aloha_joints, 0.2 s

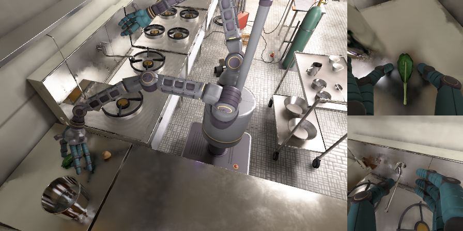R joints 4 17 -6 100 66 19 -7, 910 -257 1230, 82 33 -47, 38 -92 0, 70, tips 0 -50 232, 37 48 234, 0 48 234, -37 47 234. L joints -5 84 -86 49 41 45 130, 925 695 851, 18 61 -77, 93 -35 -6, 81, tips 0 57 232, 37 -164 206, 0 -53 235, -37 -164 206. Torso joints 17. Camera 84 1042 1995, 20 -60 -78, -95 -30 -2
[-0.080, 1.461, -1.502, 0.849, 0.710, 0.786, 2.262, 0.40, 0.000, 0.057, 0.232, 0.037, -0.164, 0.206, 0.000, -0.053, 0.235, -0.037, -0.164, 0.206, 0.064, 0.299, -0.096, 1.740, 1.150, 0.331, -0.124, 0.35, 0.000, -0.050, 0.232, 0.037, 0.048, 0.234, 0.000, 0.048, 0.234, -0.037, 0.047, 0.234, 0.017]

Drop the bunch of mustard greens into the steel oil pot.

[-0.076, 1.463, -1.500, 0.844, 0.709, 0.791, 2.263, 0.30, 0.000, 0.045, 0.232, 0.037, -0.165, 0.207, 0.000, -0.040, 0.235, -0.037, -0.164, 0.206, 0.064, 0.299, -0.096, 1.740, 1.150, 0.330, -0.124, 0.35, 0.000, -0.051, 0.231, 0.037, 0.047, 0.234, 0.000, 0.048, 0.234, -0.037, 0.048, 0.234, 0.017]
